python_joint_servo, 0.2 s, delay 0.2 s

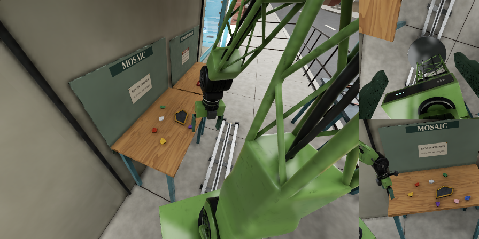R joints 8 0 147 0 34 0, 391 -44 1288, 0 0 -100, -12 -99 0, 104. Torso joints 816. Base. Head -14 44. Camera 19 174 1741, 70 -18 -70, -25 -97 0
arm.servo_j([0.132, -0.007, 2.560, -0.002, 0.593, -0.008])
arm.gripper.move(0.104)
torso.move(0.816)
base.move(0.000, 0.000, 0.000)
head.move(-0.251, 0.770)

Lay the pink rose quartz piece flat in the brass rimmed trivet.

arm.servo_j([0.132, -0.011, 2.556, -0.002, 0.601, -0.008])
torso.move(0.807)
head.move(-0.244, 0.769)
